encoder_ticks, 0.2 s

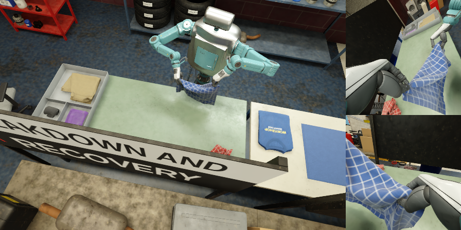R joints 59 45 -59 127 49 -64 77, 441 -53 231, -8 55 -83, 99 15 0, 0, tips 16 45 121, 21 56 125, 4 50 122. L joints 126 58 -93 115 99 -74 28, 442 203 405, -4 3 -100, -85 52 5, 0, tips 16 -43 122, 20 -54 125, 4 -52 124. Torso joints 355. Base. Camera 1387 331 1585, -42 -20 -89, -51 86 5
2723,2560,1375,3491,2611,1322,2928,0,16,45,121,21,56,125,4,50,122,3481,2711,992,3357,3173,1209,2371,0,16,-43,122,20,-54,125,4,-52,124,355,0,0,2048

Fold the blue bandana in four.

2723,2560,1375,3491,2611,1322,2928,0,19,69,108,19,34,114,5,44,119,3481,2711,992,3357,3173,1208,2371,0,19,-71,107,20,-32,114,5,-44,119,355,0,0,2048
